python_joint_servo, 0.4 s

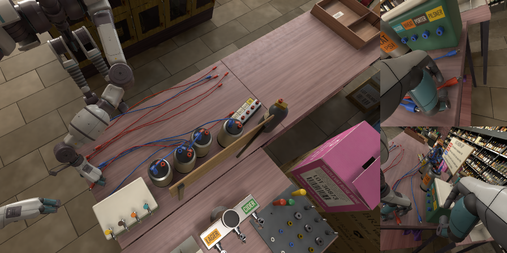R joints 125 49 -97 50 142 -71 -73, 909 -416 262, 10 22 -97, 40 88 24, 10, tips 24 36 133, 26 80 135, 8 54 93. L joints 103 -9 -92 62 38 -85 109, 821 -285 -1, 7 -12 -99, -86 -51 0, 10, tips 24 -36 133, 26 -80 135, 8 -54 93. Torso joints 414. Base. Camera 1241 -34 1184, -30 27 -91, 58 81 4
right.servo_j([2.177, 0.853, -1.687, 0.877, 2.481, -1.234, -1.268])
right.gripper.move(0.010)
right.move_thumb(0.024, 0.036, 0.133)
right.move_index(0.026, 0.080, 0.135)
right.move_middle(0.008, 0.054, 0.093)
left.servo_j([1.795, -0.151, -1.614, 1.079, 0.660, -1.491, 1.909])
left.gripper.move(0.010)
left.move_thumb(0.024, -0.036, 0.133)
left.move_index(0.026, -0.080, 0.135)
left.move_middle(0.008, -0.054, 0.093)
torso.move(0.414)
base.move(0.000, 0.000, 0.000)

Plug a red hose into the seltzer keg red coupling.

right.servo_j([2.177, 0.852, -1.687, 0.876, 2.481, -1.234, -1.269])
right.gripper.move(0.011)
right.move_thumb(0.024, 0.037, 0.133)
right.move_index(0.026, 0.081, 0.135)
left.servo_j([1.794, -0.151, -1.615, 1.077, 0.660, -1.490, 1.909])
left.gripper.move(0.004)
left.move_thumb(0.024, -0.040, 0.133)
left.move_index(0.026, -0.075, 0.135)
